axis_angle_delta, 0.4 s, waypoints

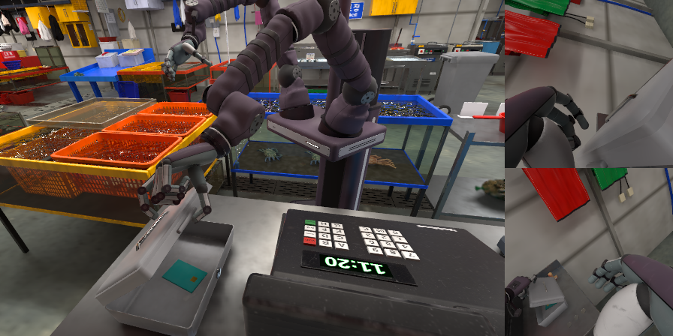R 566 -111 364, -1 87 -50, 99 -6 -12, 114, tips 15 -24 137, 21 109 141, 4 109 141, -13 110 136, -28 111 118. L 806 392 173, 44 52 -74, -89 37 -27, 36, tips 15 -6 129, 15 -78 129, 7 -35 80, -9 -32 70, -22 -32 63. Camera 857 771 476, -44 -75 -49, -85 52 -4

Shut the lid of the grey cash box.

right position: 0.0 0.0 0.0; rotation: -0.36 -0.68 -0.64 0.1
left position: -2.0 2.7 -3.4; rotation: -0.50 -0.71 0.49 20.5; gripper: 3.6; thumb: -0.1 0.0 0.1; index: 0.0 0.0 0.0; middle: 0.0 0.0 -0.1; ring: 0.0 0.0 0.0; little: 0.0 0.0 0.0
